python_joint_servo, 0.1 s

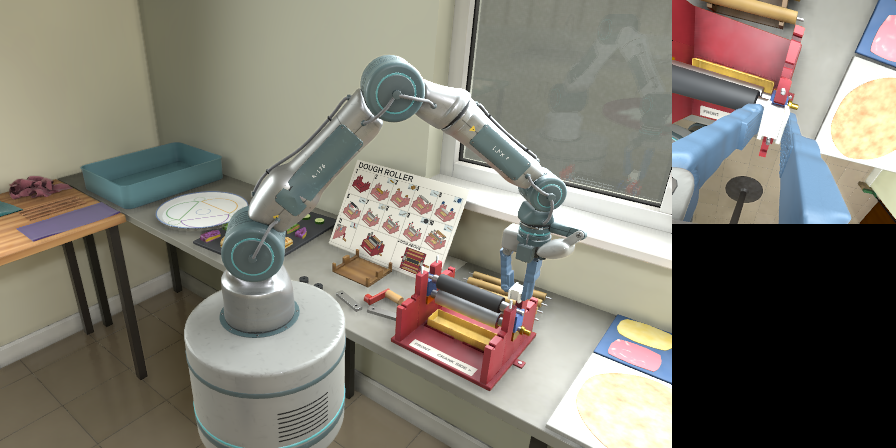R joints 118 35 94 0 50 134, -248 -519 194, 0 -1 -100, -95 -30 1, 27. Torso joints 214. Base. Camera -867 360 838, 77 -48 -43, -53 -85 0
arm.servo_j([2.064, 0.615, 1.635, 0.002, 0.878, 2.343])
arm.gripper.move(0.027)
torso.move(0.214)
base.move(0.000, 0.000, 0.000)

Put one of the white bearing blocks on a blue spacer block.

arm.servo_j([2.066, 0.619, 1.636, 0.007, 0.873, 2.337])
arm.gripper.move(0.017)
